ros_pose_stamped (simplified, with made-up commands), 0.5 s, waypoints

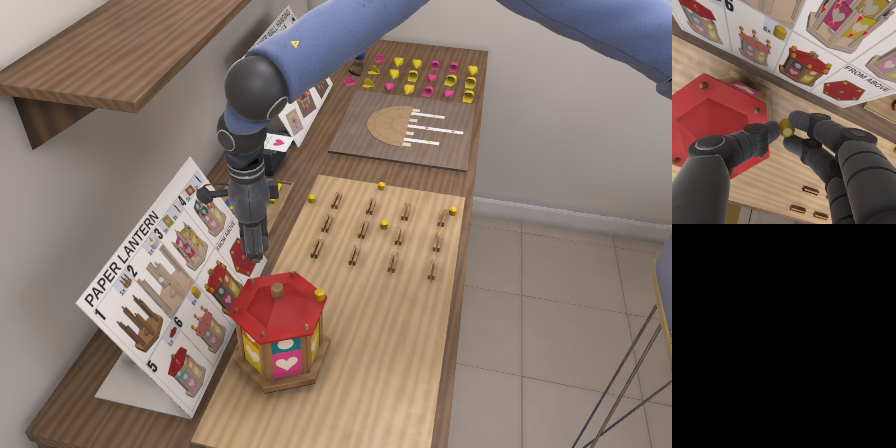R 888 15 1007, 3 -7 -100, 39 -92 8, 5, tips 0 -15 176, 15 14 178, -15 10 178. Base. Camera 551 764 1742, 18 -75 -64, -97 -25 1
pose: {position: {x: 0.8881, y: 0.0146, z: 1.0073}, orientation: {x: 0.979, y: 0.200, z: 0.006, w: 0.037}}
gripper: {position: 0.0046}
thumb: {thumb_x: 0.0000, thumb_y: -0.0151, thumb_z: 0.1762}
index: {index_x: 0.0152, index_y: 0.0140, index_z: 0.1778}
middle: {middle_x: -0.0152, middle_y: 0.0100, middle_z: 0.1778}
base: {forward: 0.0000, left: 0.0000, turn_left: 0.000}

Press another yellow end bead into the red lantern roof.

pose: {position: {x: 0.8853, y: 0.1232, z: 1.0180}, orientation: {x: 0.970, y: 0.240, z: 0.009, w: 0.041}}
gripper: {position: 0.0000}
thumb: {thumb_x: 0.0000, thumb_y: -0.0083, thumb_z: 0.1734}
index: {index_x: 0.0152, index_y: 0.0090, index_z: 0.1762}
middle: {middle_x: -0.0152, middle_y: 0.0058, middle_z: 0.1763}
